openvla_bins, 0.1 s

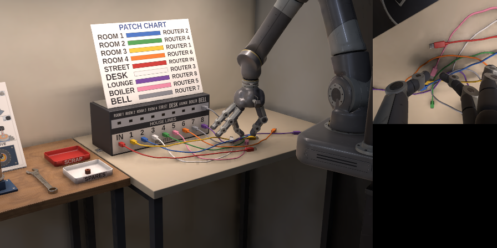R 228 26 1781, -1 93 36, -99 4 -14, 21, tips 0 -23 176, 30 117 164, 0 21 178, -30 123 158. Base. Camera 604, 0 -96 -29

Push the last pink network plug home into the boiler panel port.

128 131 127 128 118 125 36 128 128 128 128 129 128 128 128 128 128 129 127 128 128 128
